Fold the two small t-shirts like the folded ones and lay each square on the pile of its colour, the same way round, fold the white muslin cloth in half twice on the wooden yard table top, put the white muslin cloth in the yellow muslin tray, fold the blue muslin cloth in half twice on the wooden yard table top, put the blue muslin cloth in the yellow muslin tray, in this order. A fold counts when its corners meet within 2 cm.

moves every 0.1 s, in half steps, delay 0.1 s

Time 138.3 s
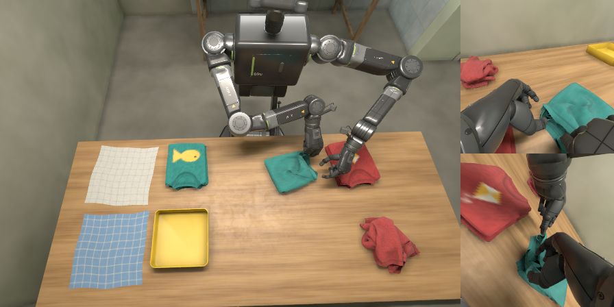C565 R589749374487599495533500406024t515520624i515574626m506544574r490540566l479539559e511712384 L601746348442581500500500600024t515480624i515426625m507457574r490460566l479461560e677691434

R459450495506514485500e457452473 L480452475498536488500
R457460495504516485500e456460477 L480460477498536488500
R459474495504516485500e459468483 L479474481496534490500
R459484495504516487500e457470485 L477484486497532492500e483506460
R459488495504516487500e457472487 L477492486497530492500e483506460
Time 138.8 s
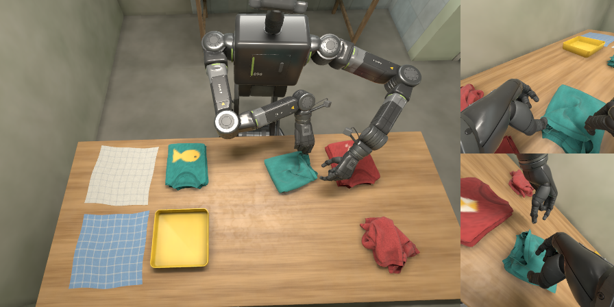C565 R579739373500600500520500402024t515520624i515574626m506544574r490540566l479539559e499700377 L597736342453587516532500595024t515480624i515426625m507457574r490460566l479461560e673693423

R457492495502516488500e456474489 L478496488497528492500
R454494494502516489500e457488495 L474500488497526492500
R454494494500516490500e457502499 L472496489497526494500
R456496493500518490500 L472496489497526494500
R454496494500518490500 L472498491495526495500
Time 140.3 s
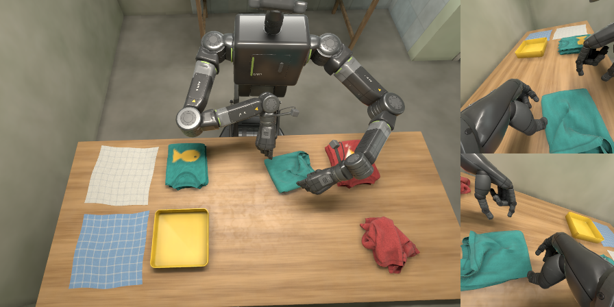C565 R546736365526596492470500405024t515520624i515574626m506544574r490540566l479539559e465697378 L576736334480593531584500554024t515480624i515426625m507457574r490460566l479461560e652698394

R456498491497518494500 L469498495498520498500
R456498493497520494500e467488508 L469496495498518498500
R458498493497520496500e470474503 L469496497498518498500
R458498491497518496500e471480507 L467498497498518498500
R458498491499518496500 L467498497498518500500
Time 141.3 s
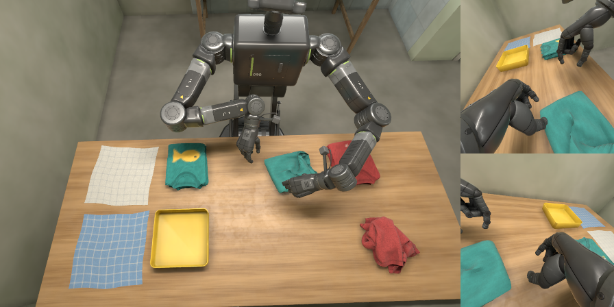C565 R528736361528594481445500417024t515520624i515574626m506544574r490540566l479539559e450695383 L563736332490594533596500529024t515480624i515426625m507457574r490460566l479461560e638699383

hold
hold
R505500503506506497500 L501498504
R511504502509512494500t500499500e515496493 L505498507t500499500i500501500
R512506502511516492500e517496491 L508500509
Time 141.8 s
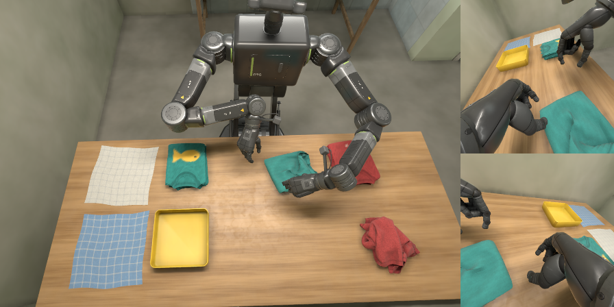C565 R529737361529594483443503418024t515520624i515574626m506544574r490540566l479539559e451696383 L563736332490594533596500529024t515480624i515426625m507457574r490460566l479461560e638699383

R512506502511518492500i500501500 L508500509t500500501
R513508504510520490500 L508502511502500500500t500496500i501504500r500500499l500500499
R513506504512520488500e518508497 L508498511t500498500i500501500l500501500
R515508504512522488500e515504495 L508500513502500500500t500496499i500504499l500500499
R517510503514524485500t501499500i500501500 L511500514t499500500i499500500l500500501
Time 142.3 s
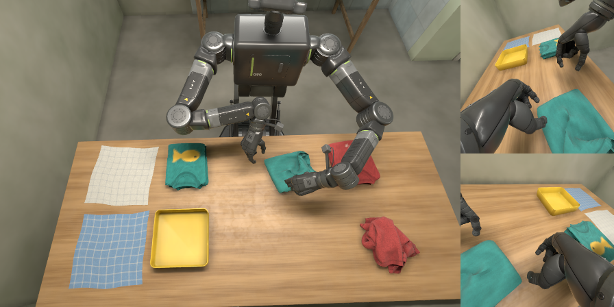C565 R533739361535593487430516430026t515519624i515575626m506544574r490540566l479539559e456697381 L566737334490594533596500529020t515478624i515429625m507457574r490460566l479461559e640700384

R517514503514526485500 L511502514502500502500
R519514503513526484500t500499500 L511502514t500500501i500500501r500500501
R519516505511526482500t500499500 L511504516t501497500i501503500r500499500l500500499
R517518505509524482500i500501500 L511502518502500500500t500498500i500502500r500500501l501500500
R517518505509524482500t500499500 L512502520i500502500
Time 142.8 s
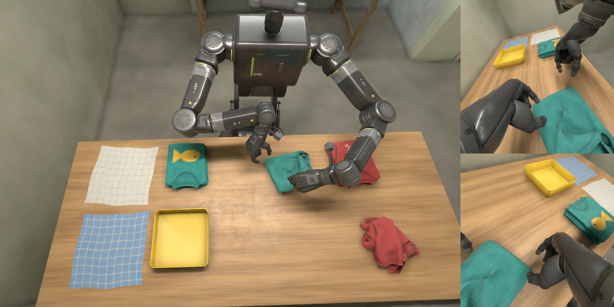C565 R538743362545588488420535451027t515518624i515576626m506544574r490540566l479539559e460703381 L569738338489593535596500529017t515476625i515430625m507457574r490460566l478461559e644700387

R515518504508522485500 L510504521t500498500i500502500
R513520504506518487500 L510504521t500495499i500504499r500500499l500500499
R511520504505512491500 L510504521t500498500i500502500l499500500
R509520505503506495500e505510503 L510504521t500497499i500503499
R507520505500502498500e502506502 L508506521t501494499i501507499m500500498r500499498l500500498
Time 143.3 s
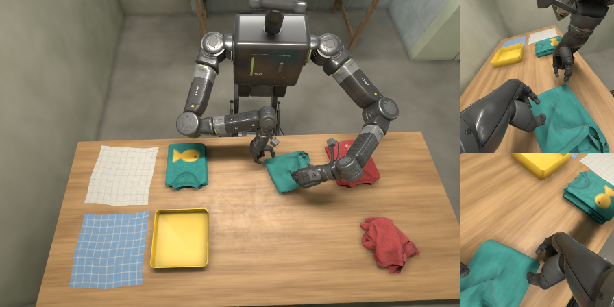C565 R542748362553583485418546467028t515517624i515577626m506544574r490540566l479539559e462710383 L572739343489593535596500529012t515472624i515433625m507457574r490460566l478461559e648701391

R505520503 L505504519t500501500i500501500m499500500r500500501l501500500
R503520504 L505504519t500498500i500502500m500500499r500500499l501500499
R502518502 L503504518t499501501i499498501m500500501r500500501l500500501e512496510
R502516502 L503506518t500498500i500501500
R501514504 L503504516t500500501i500500501m500500501r500500501l500500501
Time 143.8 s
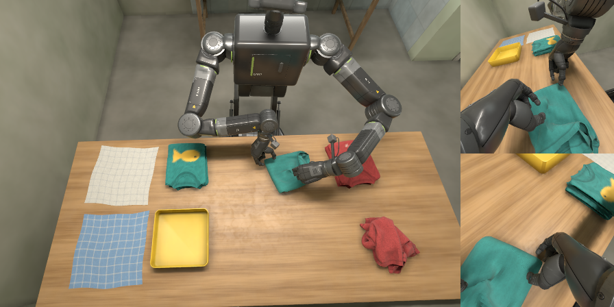C565 R544754363553583485418547467028t515517624i515577626m506544574r490540566l479539559e463713384 L574741348489593535596500529008t515470624i515436625m507457573r490460565l479461559e652702394

R501514504 L503504516t500497499i500503499
R500514502 L502502514t499500500i500501500
R500512502 L500502512t500499500
R498510502 L500502512t500496499i500504499m500500499r500500499l500500499
R498508502 L500502510t500500501i500501500m500500501r499500500l501500500
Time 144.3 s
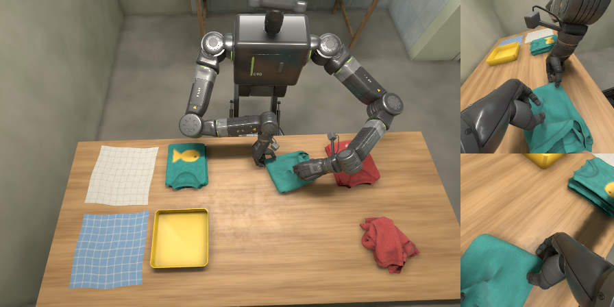C565 R545758363553583485418546467028t515517624i515577626m506544574r490540566l479539559e464715385 L575743351489593535596500529006t515468624i516438625m507457574r490460566l479461560e654702397

R498508502 L500502510t500498500i500502500m499500500r499500500
R498508502 L500502510t500502501i500497501m500500501r500500501
Lt500501500i500499500
hold
hold
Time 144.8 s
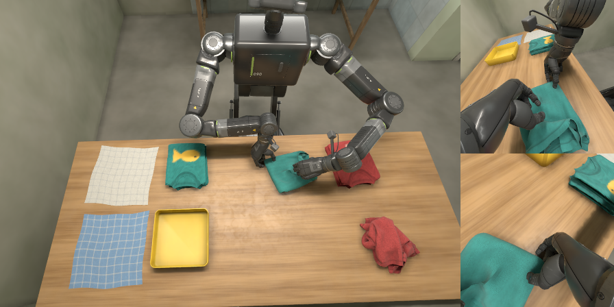C565 R545760363553583485418546467028t515517624i515576626m506544574r490540566l479539559e464716385 L575743353489593535596500529005t515468624i516439625m507457574r490460566l479461560e655702398

hold
R500500502t500503500i500497500
R502502502t500504500i500496500r500500499
R505504503t500508499i500492499m500500498r500501498l500500498
R505502503t500509499i500492499m500500497r500500497l501500497
R502502502t501511498i501490498m500500497r500500497
R502500502m500500497r500500497l501501497
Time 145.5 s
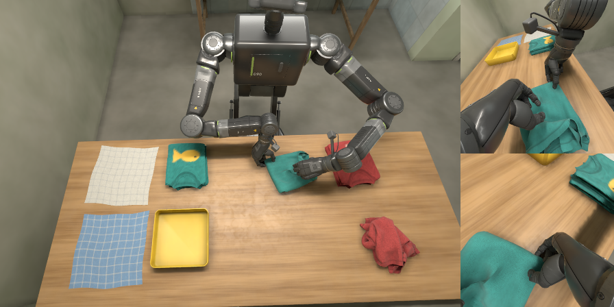C565 R546761363553583485418546467017t515524624i516569625m506544572r490540564l479539558e465717385 L575744353489593535596500529005t515468624i516439625m507457574r490460566l479461560e655702398

R503500504t500506499i500494499m500500497r500500497
R503500504t500504500i500496500m500500497r500500497l500500498
R502502502t500504500i500496500m500500497r500500497l500500498
Rt500505499i500495499m500500497l500500498
R500500502t500506499i500494499m500500497r500501497l500501498
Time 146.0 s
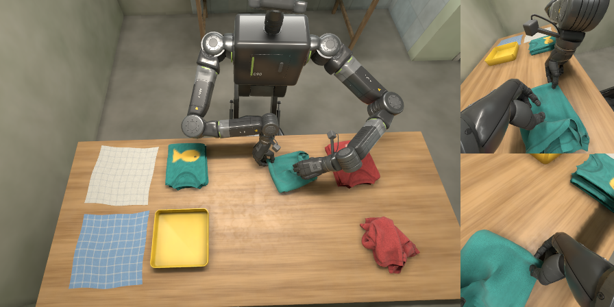C565 R547762363553583485418546467004t516533623i516561624m506543567r490540560l479540554e466717385 L575743353489593535596500529005t515468624i516439625m507457574r490460566l479461560e655702398

R503500504t500506499i500494499m500500497
Rt500505499i501495499m500501498l500501499
R500500502t500506499i501494498r499501499l500501499
R500500502i501494498m500501499
Rr500501499l500501499
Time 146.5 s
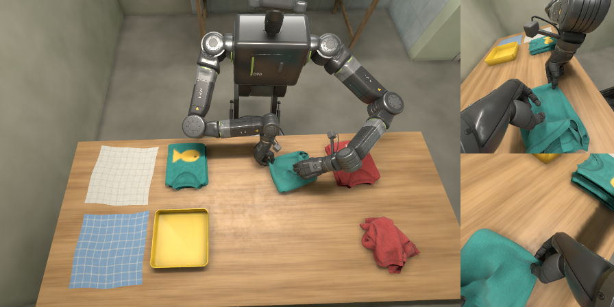C565 R547762363553583485418546467000t516537623i516557624m506544563r490541557l478541552e466717385 L575743353489593535596500529005t515468624i516439625m507457574r490460566l479461560e655702398

R500500502t500506498i501494498r500502499
R500500502i501493498
hold
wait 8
L494506511
L491514520t500499500
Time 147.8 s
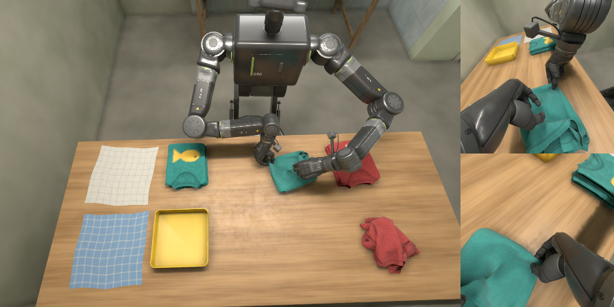C565 R548762364553583485418546467000t516537623i516557624m506545562r490543556l478542551e467718385 L575744353489593535596500529005t515468624i516439625m507457574r490460566l479461560e655702398

L492516524t500495499i500503499m500500499r500500499l500500499
R500500502 L493514521t500499500i500501500m499500500r500500499l499500500
L493516521t500497499i500502500m500500499l500500499
L493516521t501494498i501505499m500500498r500500498l500499498
L495514521t500502501i500499501m500499500r500500501l501500500
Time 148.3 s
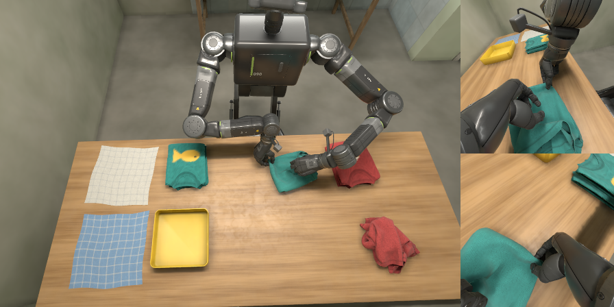C565 R548762364553583485418546467000t516537623i516556624m506545562r490543556l478542551e467718385 L574749358489593535596500529001t515465624i516440625m506457574r490460565l478461559e657704400

L497514521t500503501m500500501r500500501
L497514519i499497501
L497514519
L499514518
L501512518
